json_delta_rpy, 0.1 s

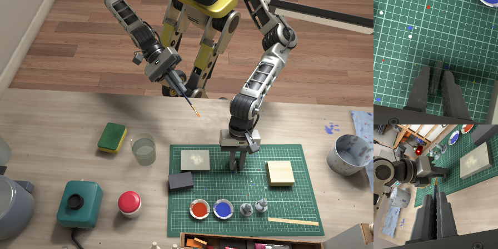R 462 327 156, 21 92 -34, 63 -40 -67, 5. L 495 579 19, 29 25 -93, 64 -77 -1, 17. Camera 892 708 832, -42 -35 -83, -64 77 0

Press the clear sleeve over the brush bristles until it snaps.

{"right": {"grip": 0.00}, "left": {"position": {"x": 0.2, "y": -0.1, "z": -1.0}}}
